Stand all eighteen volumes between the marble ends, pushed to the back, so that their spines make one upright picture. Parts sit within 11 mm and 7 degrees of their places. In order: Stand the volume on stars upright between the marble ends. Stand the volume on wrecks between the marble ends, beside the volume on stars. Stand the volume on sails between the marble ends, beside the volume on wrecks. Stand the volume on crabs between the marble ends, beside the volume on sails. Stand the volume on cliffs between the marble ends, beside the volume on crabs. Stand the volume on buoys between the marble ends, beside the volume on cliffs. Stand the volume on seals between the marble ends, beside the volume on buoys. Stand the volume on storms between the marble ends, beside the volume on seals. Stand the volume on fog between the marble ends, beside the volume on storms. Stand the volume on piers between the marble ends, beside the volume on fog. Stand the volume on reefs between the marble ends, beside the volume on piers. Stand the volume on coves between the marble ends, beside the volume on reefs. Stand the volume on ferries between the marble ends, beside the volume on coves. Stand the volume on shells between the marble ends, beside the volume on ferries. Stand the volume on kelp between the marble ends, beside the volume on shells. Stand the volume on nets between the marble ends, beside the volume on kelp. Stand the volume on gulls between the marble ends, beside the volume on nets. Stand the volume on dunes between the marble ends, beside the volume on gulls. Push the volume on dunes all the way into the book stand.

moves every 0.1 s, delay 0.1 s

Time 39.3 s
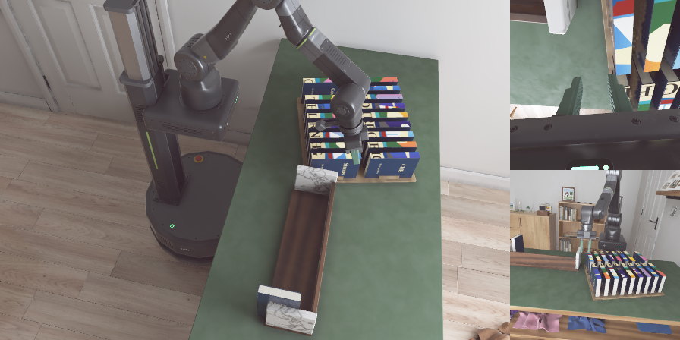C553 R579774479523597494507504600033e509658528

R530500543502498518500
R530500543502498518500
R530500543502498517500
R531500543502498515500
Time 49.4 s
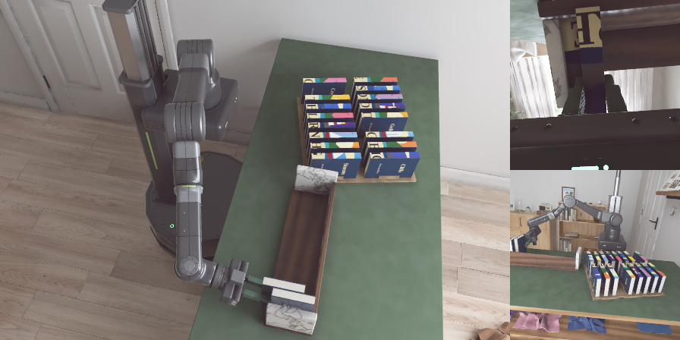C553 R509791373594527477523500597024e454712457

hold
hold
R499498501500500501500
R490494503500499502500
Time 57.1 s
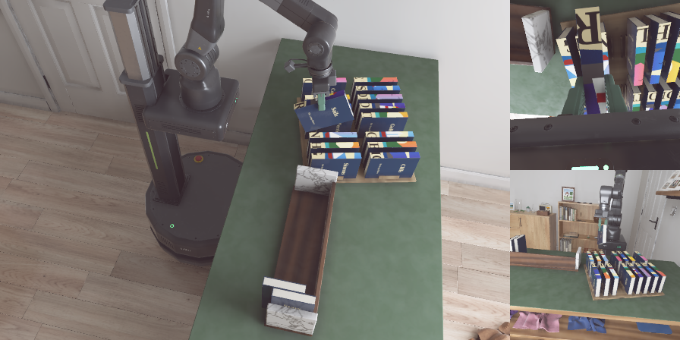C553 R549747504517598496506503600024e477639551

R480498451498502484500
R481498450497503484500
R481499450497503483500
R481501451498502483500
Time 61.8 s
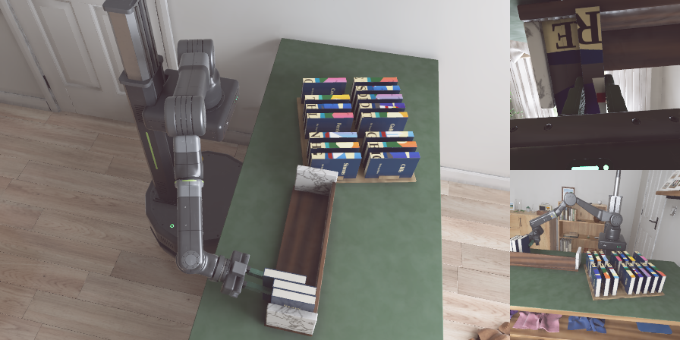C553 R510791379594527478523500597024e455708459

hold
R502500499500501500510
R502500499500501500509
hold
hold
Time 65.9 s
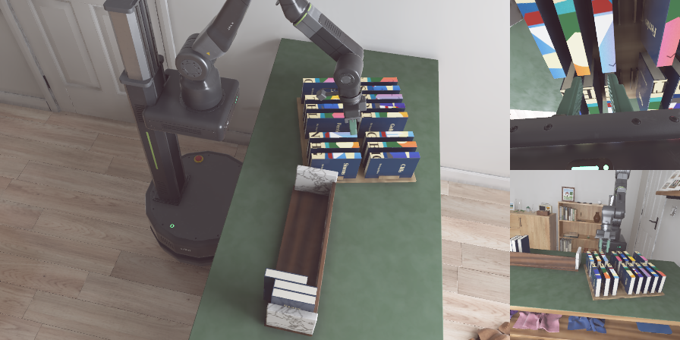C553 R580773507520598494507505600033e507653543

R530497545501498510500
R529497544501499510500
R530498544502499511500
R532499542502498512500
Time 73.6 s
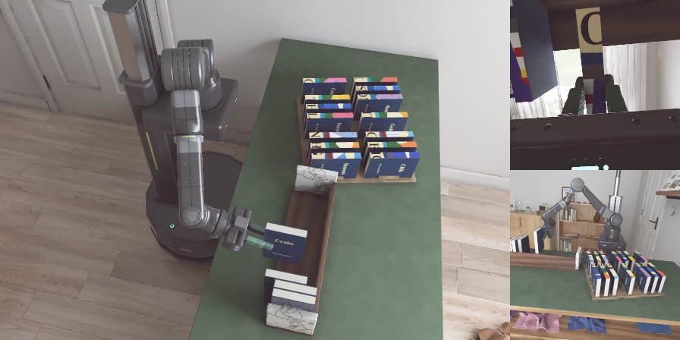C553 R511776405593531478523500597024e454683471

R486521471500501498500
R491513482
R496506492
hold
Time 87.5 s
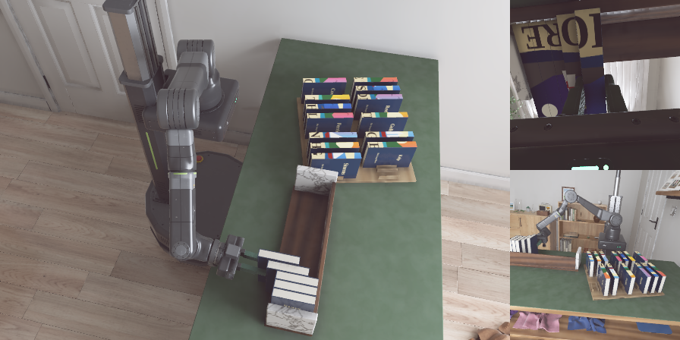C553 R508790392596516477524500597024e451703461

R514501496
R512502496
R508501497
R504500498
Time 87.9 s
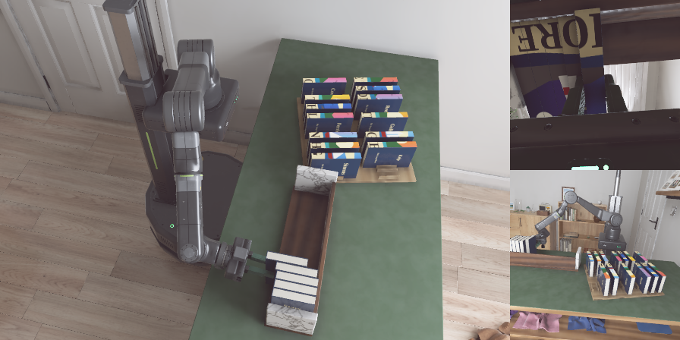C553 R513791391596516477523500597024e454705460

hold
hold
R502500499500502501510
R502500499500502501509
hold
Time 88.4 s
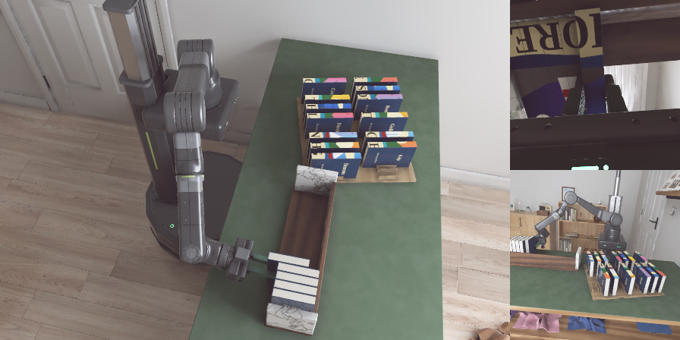C553 R513791391596517477523500597024e455705460

hold
R496498502500501501500
R486493504500500502500
R475488506501500504500
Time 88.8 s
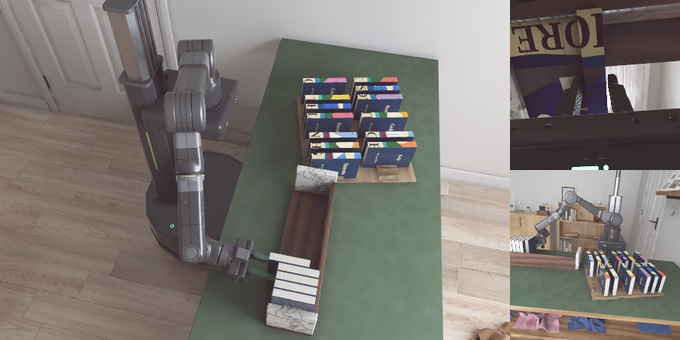C553 R513791390596517476524500597033e455704460

R467485508501499506500
R473486513501499508500
R489490521501499511500
R506492533501498514500
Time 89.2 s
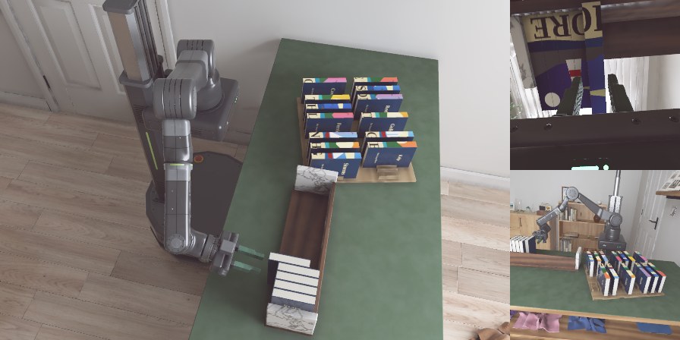C553 R501786394594525477524501597033e449695464

R516492544502498515500
R519492551502498516500
R519493552502498517500
R518493552502498517500
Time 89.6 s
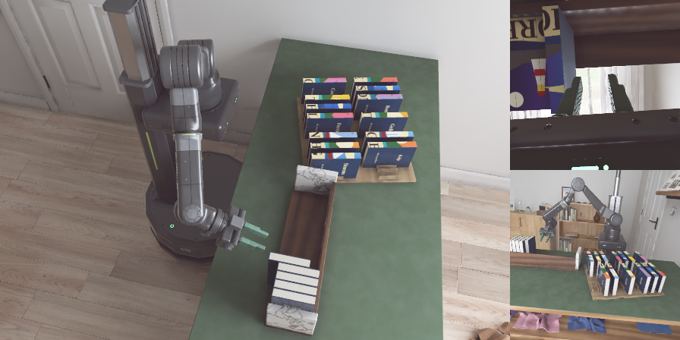C553 R506782411587545480521503598033e456677476

R518493552502498516500
R519493552502497516500
R519493552502497516500
R520494552502498516500
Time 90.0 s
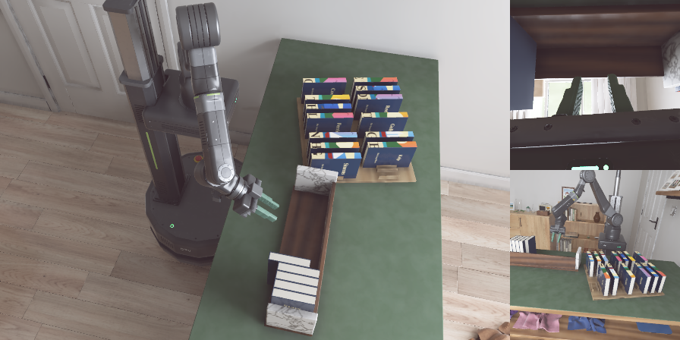C553 R515780433574565484517505598033e466661492

R520495552502498516500
R520495552502498516500
R520496551502498515500
R521496551502498515500
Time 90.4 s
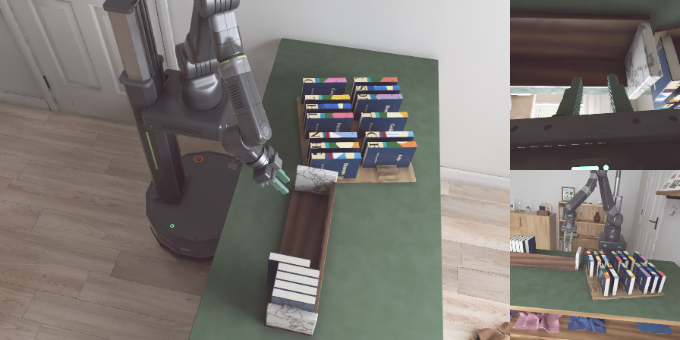C553 R523778455557581488513506599033e476651511

R521497551502499514500
R522498551501499514500
R521498551501499514500
R522498551502498514500
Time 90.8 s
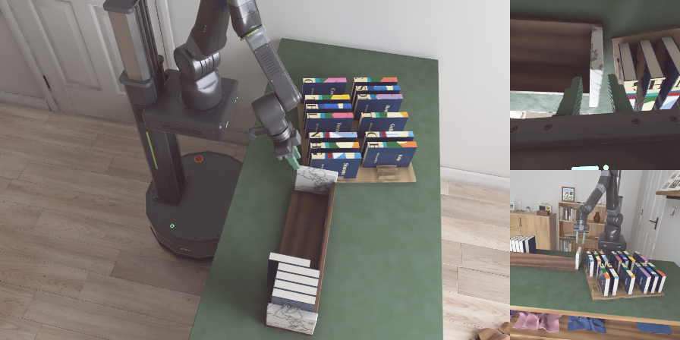C553 R533776476539592491510506599033e484646528

R521498551502498514500
R522498550502499514500
R521498550502499514500
R521498550502499513500
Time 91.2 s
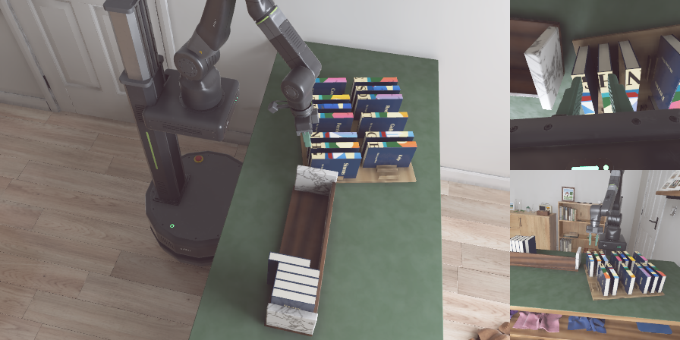C553 R543776498519598494506505600033e491645540

R521498550502499513500
R522498550502499514500
R522497550502498514500
R521497549502498514500
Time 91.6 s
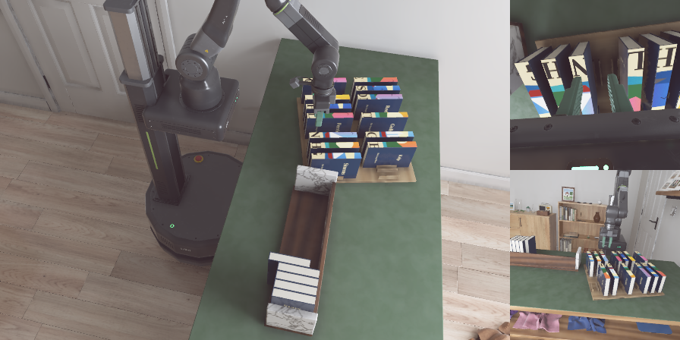C553 R553775519498600496503504600033e499647550

R521497549503499514500
R519498542503499512500
R515499530502499509500
R509500516501499506500
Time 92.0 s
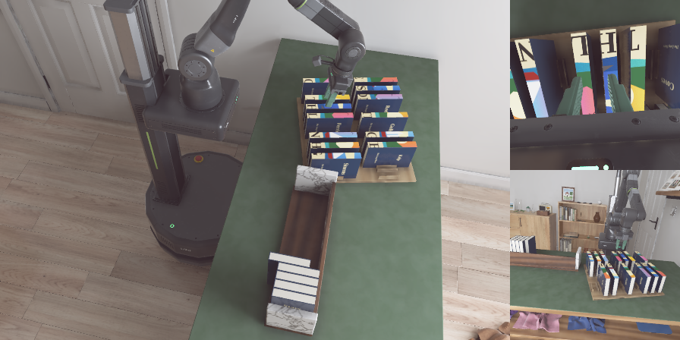C553 R561774537480598498501502600033e510653558

R503500506
hold
hold
hold
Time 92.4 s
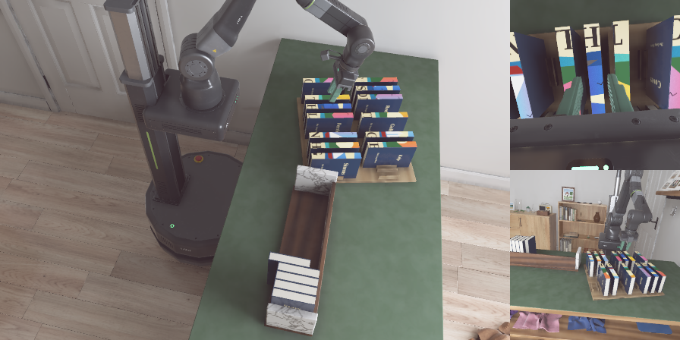C553 R565774543473596499500501600033e514655560

hold
R499500499
hold
hold
hold
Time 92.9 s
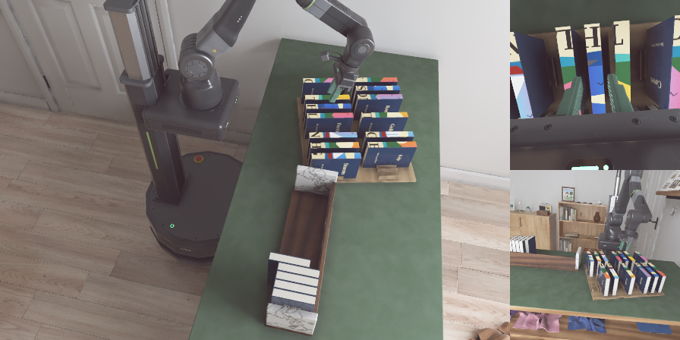C553 R565774543473596499500501600033e514656560

R498513500501500501500
R498526500
R499532500
R499530500
R498525500
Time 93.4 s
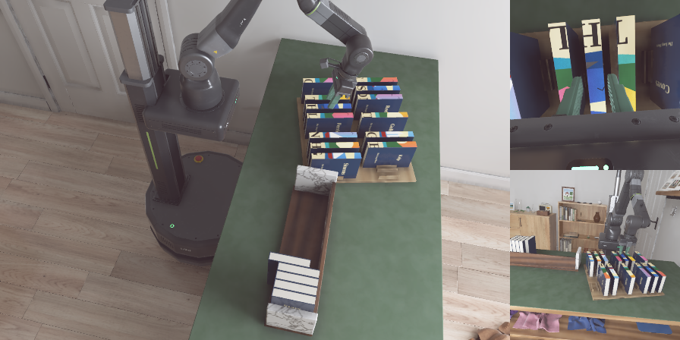C553 R565783543472596500500500600033e519660560

R499518500
R499509500
hold
hold
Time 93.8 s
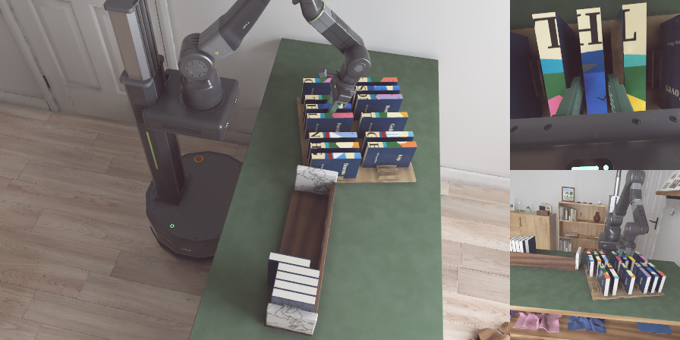C553 R565791543472596500500500600033e524664560

hold
R499500499500500500467
hold
R499499500
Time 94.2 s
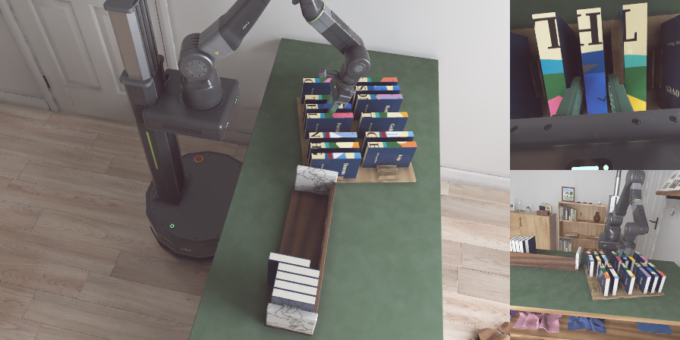C553 R564792543472596500500500600031e524664560

hold
R499497500
R499488500
R499475501
R500460504
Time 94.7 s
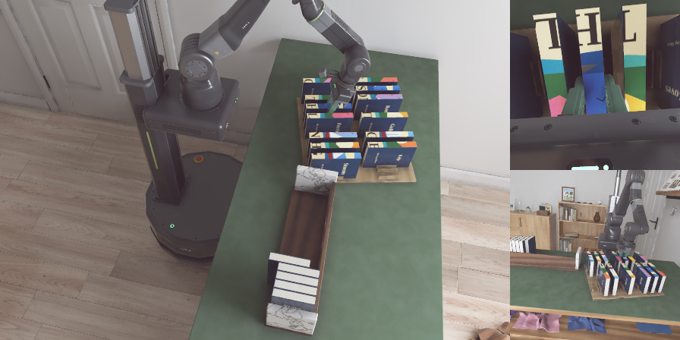C553 R564790543472596500499500600024e523663560

R501450507
R501445506
R500446502500500499500
R496451488500500497500
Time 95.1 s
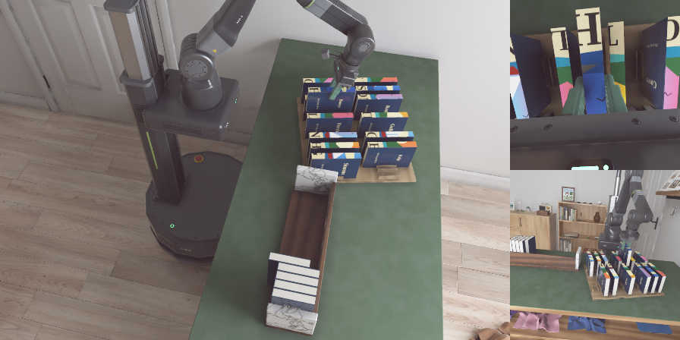C553 R565771545472596500500500600024e512654561

R492458472500501496500
R488468459500501495500
R487477453499501494500
R486482450499501494500
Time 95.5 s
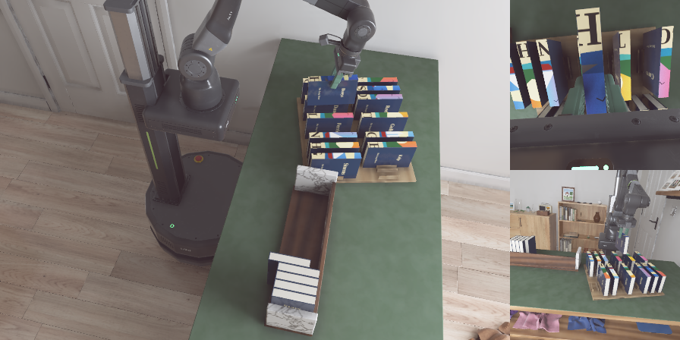C553 R562753535478598500500500600024e499647557

R486484449499500495500
R485486449499500494500
R485487449499501493500
R484489449499501492500
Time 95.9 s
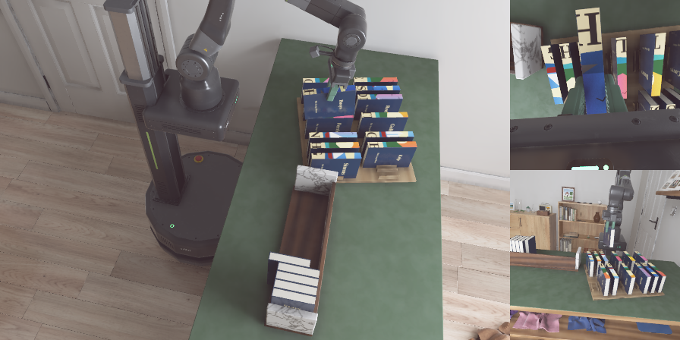C553 R556746513487599500501501600024e491644550

R484492449498501491500
R483496449498502490500
R482499450498502489500
R481503450498501487500
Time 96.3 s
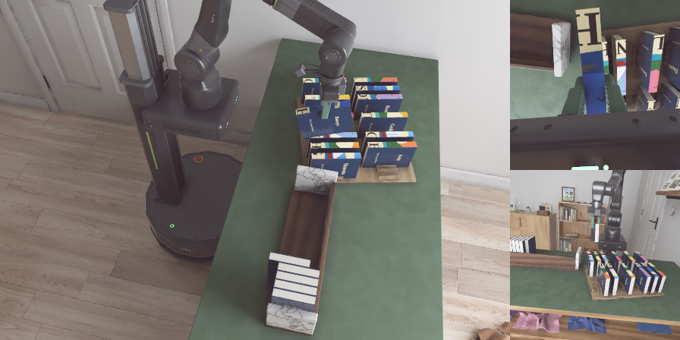C553 R549743491500600498503502600024e485642544

R480507451498501486500
R480512453498502484500
R480516455498503483500
R479520457498503482500
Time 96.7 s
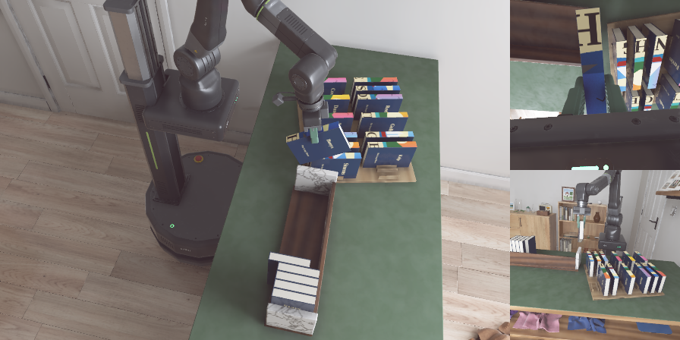C553 R541747470521598496506503600024e480643536

R479522459497503482500
R479523459497503482500
R478522459498502481500
R478522459498502481500
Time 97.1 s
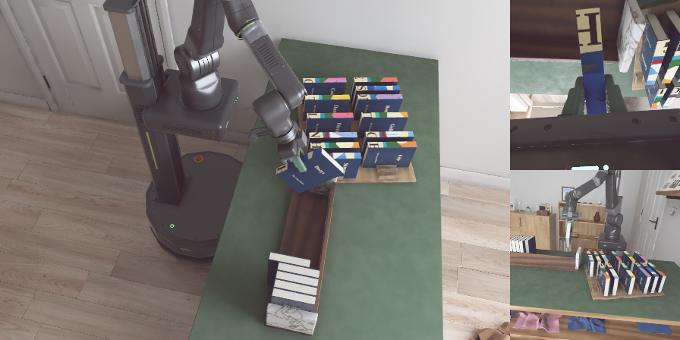C553 R533755454543590491511504599024e477645524

R478521459498503481500
R479522460498503481500
R479522460498502481500
R479522460498502481500
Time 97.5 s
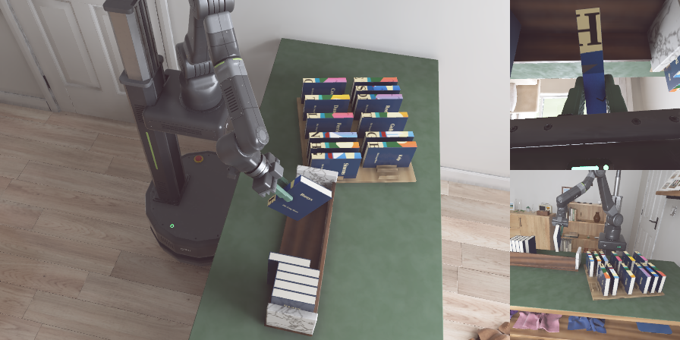C553 R522766434568572487516504599024e471654504

R479523460498503481500
R480525460498503481500
R481526461498502481500
R482526464498502482500
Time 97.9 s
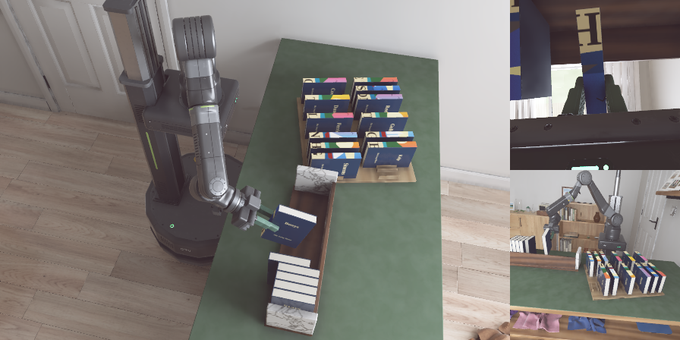C553 R513777416584551482520502598024e461670482

R484523468498502483500
R489516478498502488500
R495508489499501493500
R499502498
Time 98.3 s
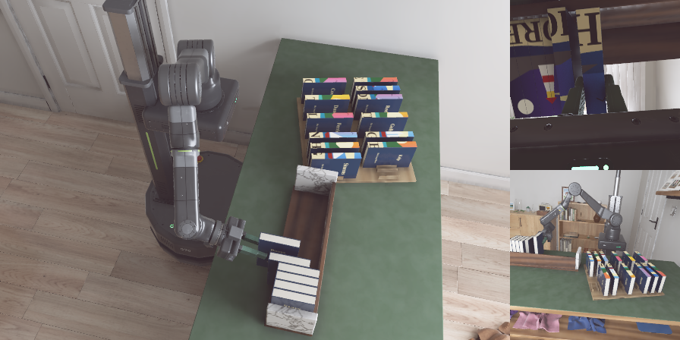C553 R506787402593530478523500597024e453690467

R500500500
R500499501
hold
hold
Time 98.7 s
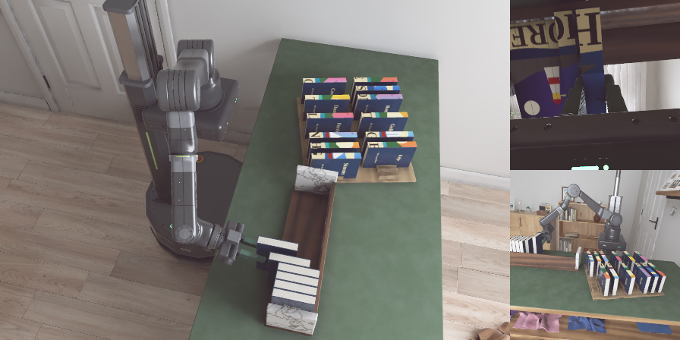C553 R506788401593528478523500597024e452692466

hold
R501498502
R501498503
hold
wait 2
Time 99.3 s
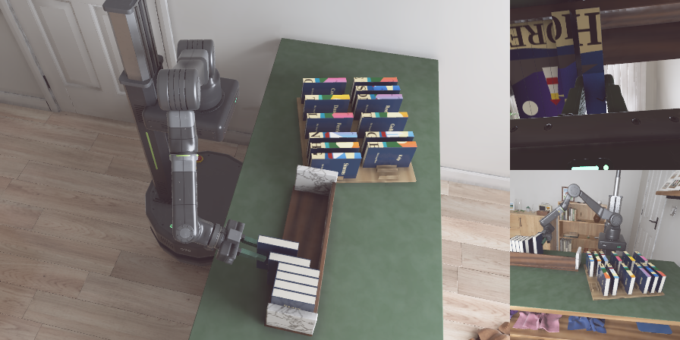C553 R506788402593528478523500597024e452691466

R502503495499501499500
R504507490
R508507490499501499500
R511502492
R513500495499501499500
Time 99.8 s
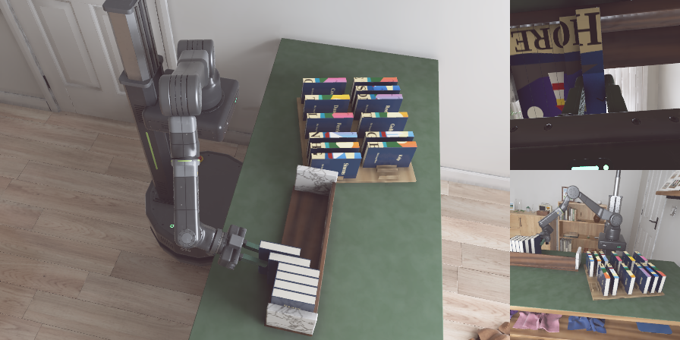C553 R508790398593528477524500597024e453695464

R514500496
R513500496
R511501497
hold
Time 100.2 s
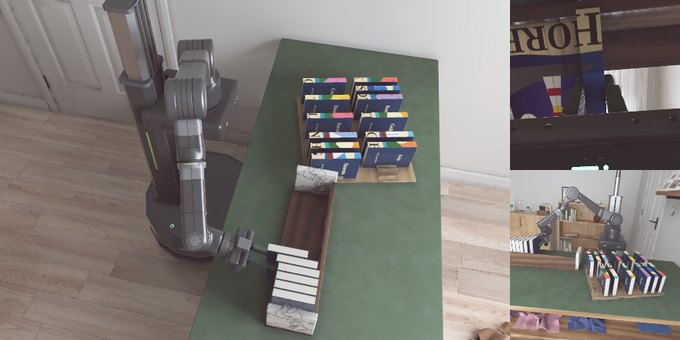C553 R513791397594527478523500597024e456697463

R502500498
hold
hold
R501500498500502500510
R501500499500502500509
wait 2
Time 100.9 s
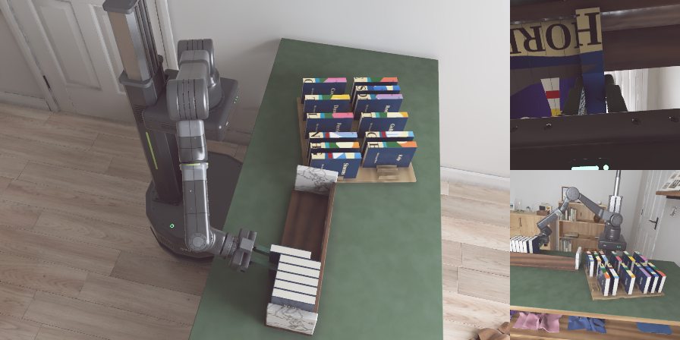C553 R515791397594527478523500597024e457697463

hold
hold
R496497502500500501500
R487493504500500502500
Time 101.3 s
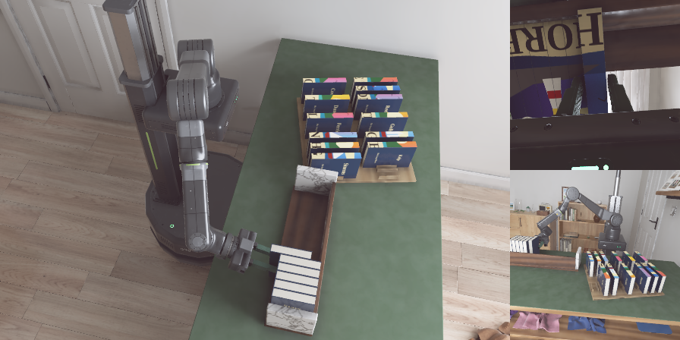C553 R515791396593527476525500597033e457697463

R476488507500500504500
R469485509500499506500
R474484512501499509500
R485485515502498513500
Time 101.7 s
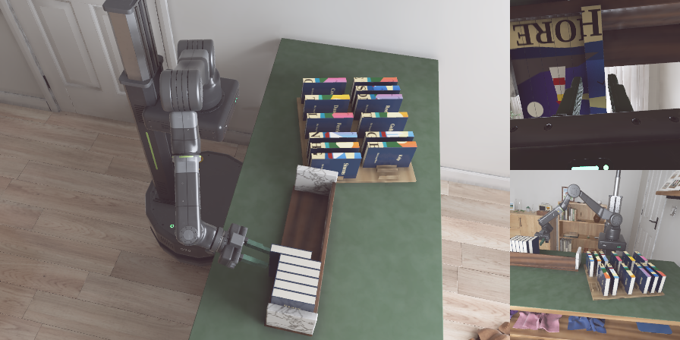C553 R506787398592532477524502597033e453691467

R499485522502498515500
R511486532501498514500
R520487540501499511500
R526489544501499506500
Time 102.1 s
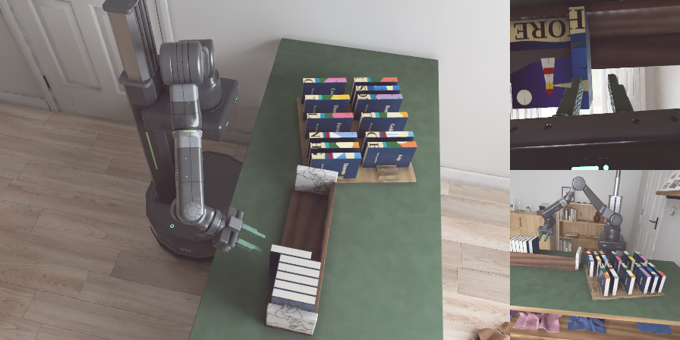C553 R504781408584550480521503598033e456676477

R529491545500499503500
R531493545500499503500
R531494545501499503500
R531495545501499503500
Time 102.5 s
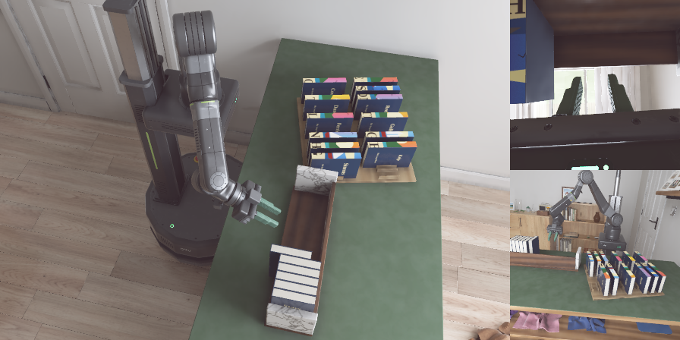C553 R516777426581556481520504598033e464665488

R531495544501499505500
R531496545501499506500
R530497545501499507500
R529498545501499508500
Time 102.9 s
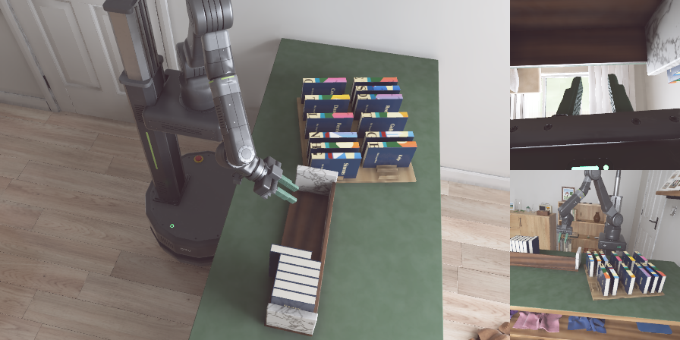C553 R530775445577561482519504598033e473657500

R530499545501499509500
R529499546501498511500
R529500546501498512500
R529500546501498512500
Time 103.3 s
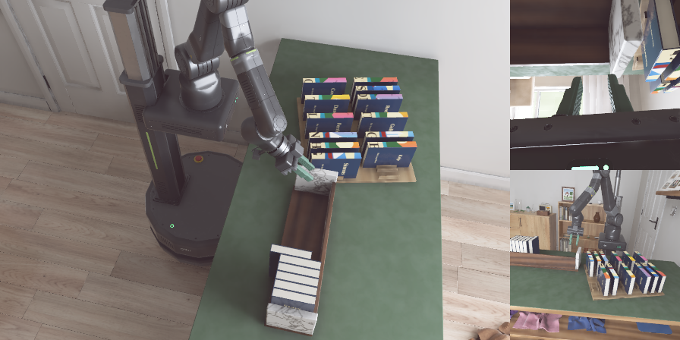C553 R543775464568572485517505598033e482651515

R528501545502498513500
R527501544502499513500
R528500544501499512500
R528499545501499512500
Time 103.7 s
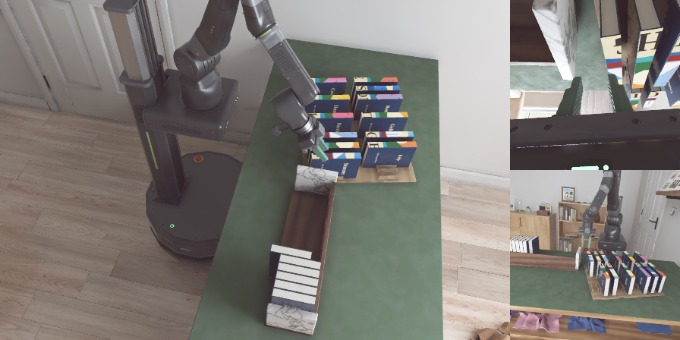C553 R556776483554583488513505599033e492648530

R527500545501499513500
R527500545501499513500
R527500545501499513500
R527500544502499513500
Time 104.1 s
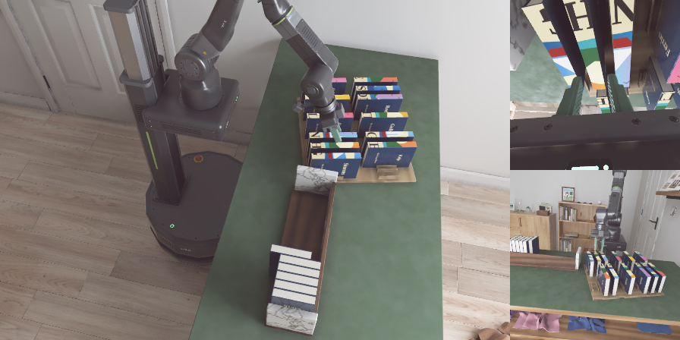C553 R568776502537592491510506599033e500649542

R527500544502498513500
R527500544502498512500
R527499545502498512500
R527499545502498513500
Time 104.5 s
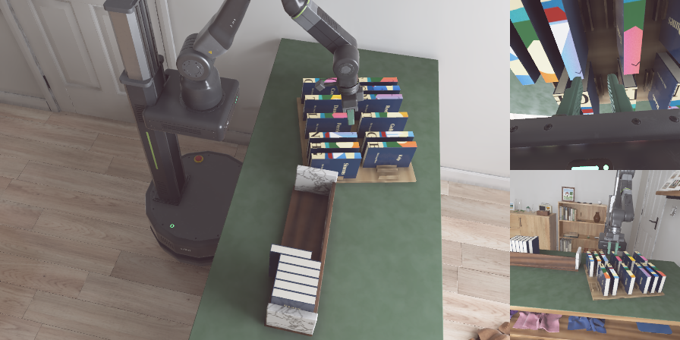C553 R581776521519598494506505600033e510653551

R527499545502499513500
R527499545502499513500
R527499544502498512500
R527499544502498512500
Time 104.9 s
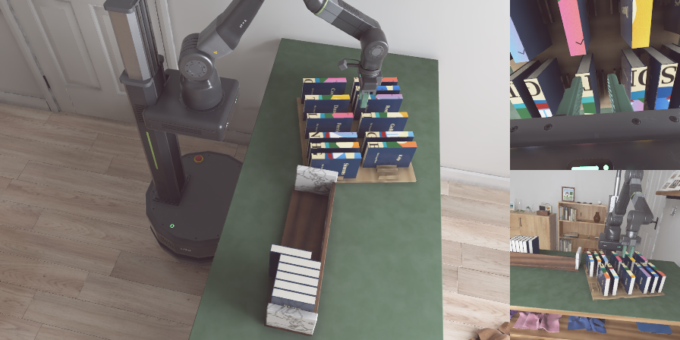C553 R593776540500600496504504600033e521661559

R527498544502498513500
R528497544502498513500
R526497536502499511500
R520496524501499508500
